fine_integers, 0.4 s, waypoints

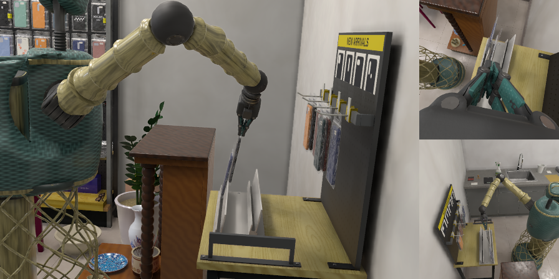R 717 -176 363, 4 52 -85, 93 -34 -16, 1. Base. Camera 96 -1779 717, 28 93 -23, 96 -28 5
71703,-17590,36262,-22261,-14831,-4690,122,0,0,0

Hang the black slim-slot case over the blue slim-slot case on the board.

72356,-30941,42182,-22470,-15173,-5116,0,8,0,5
